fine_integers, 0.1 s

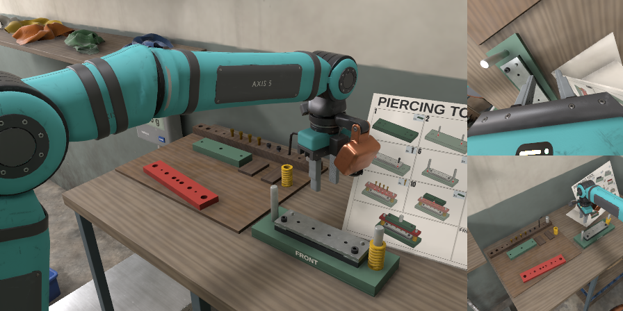R 659 -321 113, -1 0 -100, 83 -56 0, 40. Base. Camera -111 -486 572, 80 39 -45, 40 -91 -6
65938,-32059,11320,27711,14799,-109,4033,0,0,0

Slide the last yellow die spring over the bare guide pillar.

70936,-27009,10959,27801,14740,2,4033,20,4,1
